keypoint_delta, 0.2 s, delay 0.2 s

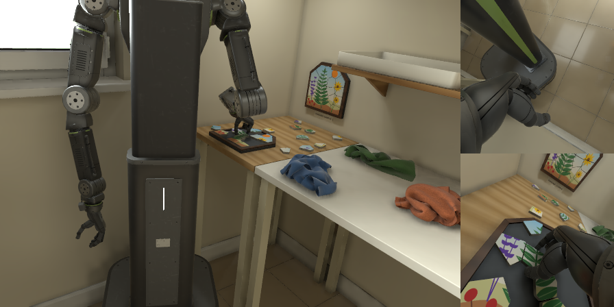R 94 510 1548, -8 98 18, 91 0 41, 25, tips 13 13 105, 12 64 106, 5 38 53, -9 36 47, -18 35 43. L -445 805 1108, -58 80 -19, -80 -60 -8, 40, tips 13 -13 104, 18 -66 105, 3 -66 106, -10 -66 102, -23 -68 92. Base. Camera 1335, 3 37 93, 100 -8 0

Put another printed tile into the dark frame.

R505483505496501498504501501t500500500i500501500m500500505r500498505l500498504 L500500500504503500496497499t500500500r500500500l500501500 B500500500
